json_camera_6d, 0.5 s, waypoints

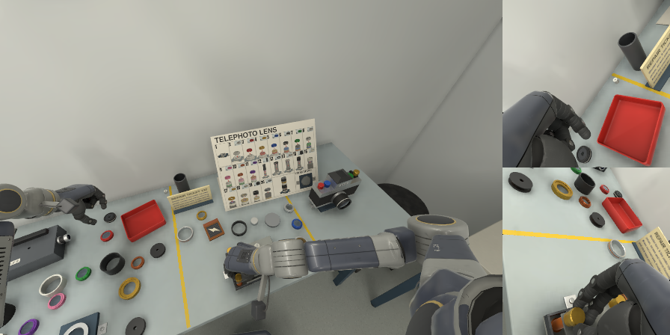R -34 308 582, -1 70 72, -92 -28 26, 6, tips 13 35 123, 25 61 126, 6 52 123, -10 43 56, -22 42 51. L -445 132 587, 0 71 71, -6 71 -70, 21, tips 15 -22 125, 15 -72 126, 6 -44 74, -10 -40 66, -21 -39 60. Base. Camera 702, 0 -71 -71
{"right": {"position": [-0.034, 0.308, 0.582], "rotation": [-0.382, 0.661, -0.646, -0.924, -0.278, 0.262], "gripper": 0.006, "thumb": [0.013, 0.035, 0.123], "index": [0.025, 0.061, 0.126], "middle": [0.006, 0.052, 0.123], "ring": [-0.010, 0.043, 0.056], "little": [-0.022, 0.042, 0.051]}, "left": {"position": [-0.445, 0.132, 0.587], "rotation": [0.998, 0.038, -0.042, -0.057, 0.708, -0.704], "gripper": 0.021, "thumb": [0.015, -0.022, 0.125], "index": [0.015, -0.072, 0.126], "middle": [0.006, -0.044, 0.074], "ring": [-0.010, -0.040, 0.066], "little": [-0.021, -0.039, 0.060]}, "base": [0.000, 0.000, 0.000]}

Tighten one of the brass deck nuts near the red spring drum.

{"right": {"position": [-0.035, 0.308, 0.581], "rotation": [-0.375, 0.658, -0.653, -0.927, -0.267, 0.263], "gripper": 0.010, "thumb": [0.013, 0.032, 0.123], "index": [0.024, 0.063, 0.127], "middle": [0.006, 0.055, 0.123], "ring": [-0.010, 0.043, 0.056], "little": [-0.022, 0.042, 0.051]}, "left": {"position": [-0.446, 0.132, 0.587], "rotation": [0.998, 0.037, -0.042, -0.056, 0.708, -0.704], "gripper": 0.020, "thumb": [0.015, -0.022, 0.124], "index": [0.015, -0.072, 0.126], "middle": [0.006, -0.043, 0.074], "ring": [-0.010, -0.040, 0.066], "little": [-0.021, -0.039, 0.060]}, "base": [0.000, 0.000, 0.000]}
